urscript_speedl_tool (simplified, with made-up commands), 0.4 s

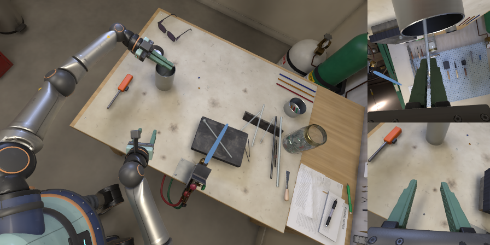R -27 735 232, 13 66 74, 99 -8 -9, 44. L 47 703 507, 89 29 -36, 41 -15 90, 4. Camera 1644, 14 93 35, 99 -15 0

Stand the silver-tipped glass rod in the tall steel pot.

right: speedl(in_tool([0.000, 0.000, 0.000, 0.00, 0.00, 0.00]), a=5)
right: rq_move(116)
left: speedl(in_tool([0.039, -0.006, 0.011, -0.01, 0.00, 0.02]), a=5)
left: rq_move(183)
